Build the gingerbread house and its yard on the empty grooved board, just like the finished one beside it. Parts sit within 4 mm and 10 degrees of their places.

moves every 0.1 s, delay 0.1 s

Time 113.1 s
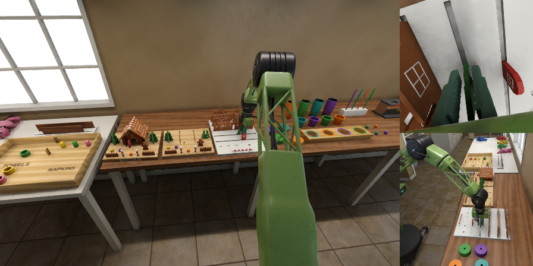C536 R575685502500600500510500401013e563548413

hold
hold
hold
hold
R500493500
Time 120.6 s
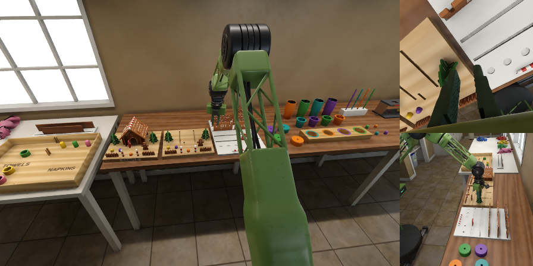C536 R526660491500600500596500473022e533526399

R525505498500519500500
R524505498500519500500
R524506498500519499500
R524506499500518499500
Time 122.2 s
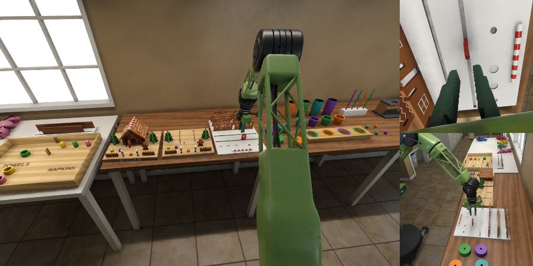C536 R567671487500600500520500402022e558530402

R512506499500507499500
R508506499500504500500
R504504500500502500500
hold
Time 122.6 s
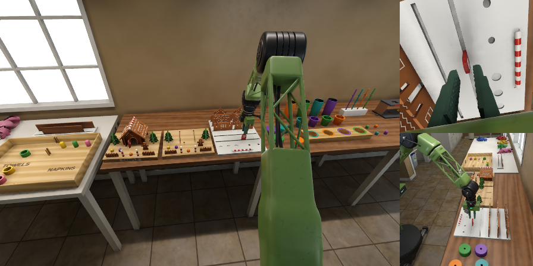C536 R572674487500600500510500401022e561532403

hold
hold
R500507499
R500515499
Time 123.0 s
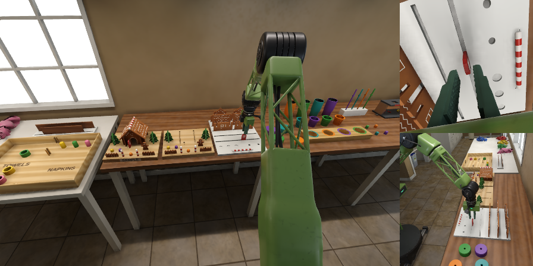C536 R572674487500600500510500401022e561532403

R500521500
R500521501
R500518500
R500514500
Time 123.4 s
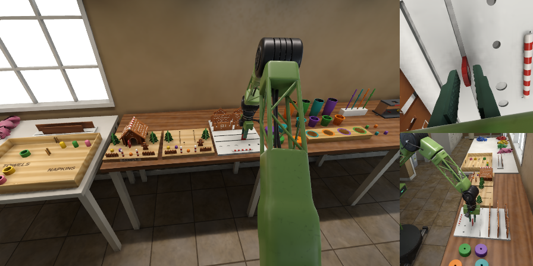C536 R572682487500600500510500401022e562536406

R500507500
hold
hold
R500499500500500500478
hold
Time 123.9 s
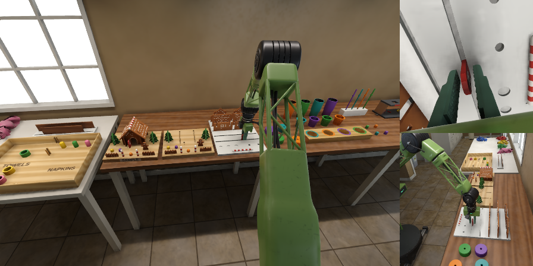C536 R572685487500600500510500401022e562538408

hold
hold
hold
hold
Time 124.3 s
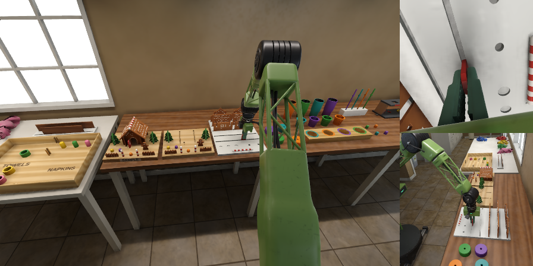C536 R572685487500600500510500401006e562538408

hold
hold
R500493500
R499485500
R491478499500496500500
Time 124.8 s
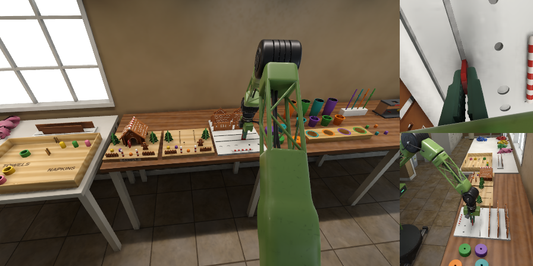C536 R572683487500600500510500401006e562538407

R480477497500492500500
R468479495500488500500
R461481495500484500500
R458485495499482500500
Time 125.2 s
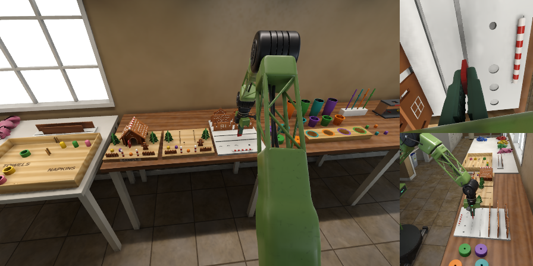C536 R562674486500600500524500403006e556531403

R458486495499482500500
R459488494500482501500
R459490494500481501500
R461490495500481500500
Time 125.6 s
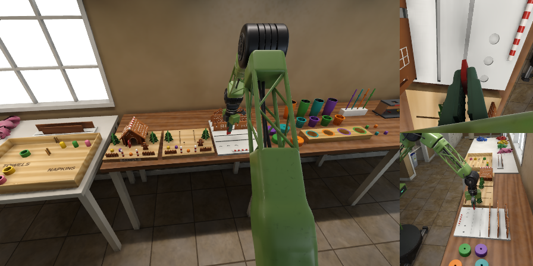C536 R544668483500600500549500413006e545526400

R461490495500481500500
R462491495500482500500
R462491495500482500500
R462491495500481500500
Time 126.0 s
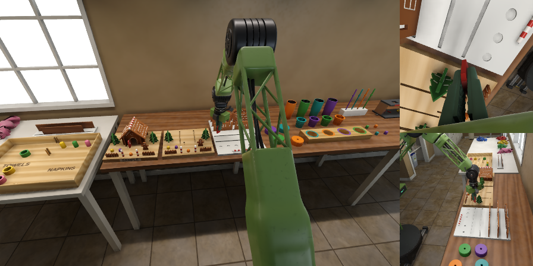C536 R527664481500600500572500430006e535523397

R463491495500481501500
R462491495500482501500
R462491495500482500500
R461491495500481500500
